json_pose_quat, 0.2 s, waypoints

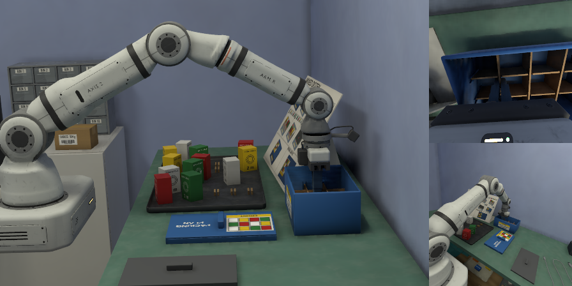R 747 39 42, 0 1 -100, 2 -100 -1, 2. Base. Camera 572 -1500 520, -4 98 -22, 100 4 -4
{"arm": {"position": [0.747, 0.039, 0.042], "rotation": [0.004, -1.000, -0.009, -0.001], "gripper": 0.002}, "base": [0.000, 0.000, 0.000]}

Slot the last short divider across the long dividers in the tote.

{"arm": {"position": [0.747, 0.039, 0.041], "gripper": 0.014}}
